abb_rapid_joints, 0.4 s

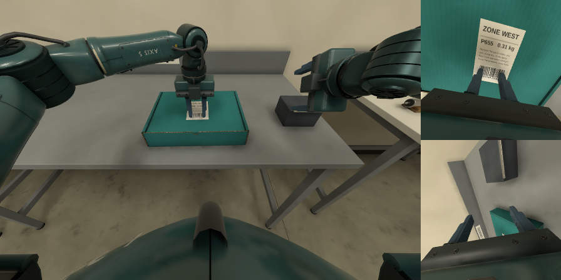R joints 103 67 -82 135 56 -79 -20, 474 -233 184, 83 2 -56, -56 -1 -83, 80. L joints 102 15 -95 73 -79 92 -120, 526 44 75, 2 0 -100, 3 -100 0, 34. Torso joints 272. Base. Head 0 45. Camera 110 0 362, 71 0 -71, 0 -100 0
T_ROB_R: MoveAbsJ [102.9,67.2,-82.0,135.4,55.8,-78.9,-20.5], vmax, fine, tool0;
T_ROB_R: g_MoveTo 80.0;
T_ROB_L: MoveAbsJ [101.9,14.7,-94.5,73.1,-79.3,91.5,-120.0], vmax, fine, tool0;
T_ROB_L: g_MoveTo 34.3;
Set_torso [272.1];
Set_base [0.0,0.0,0.0];
Set_head [0.0,45.1];

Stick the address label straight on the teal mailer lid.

T_ROB_L: MoveAbsJ [102.0,15.2,-94.5,74.4,-79.1,91.5,-119.2], vmax, fine, tool0;
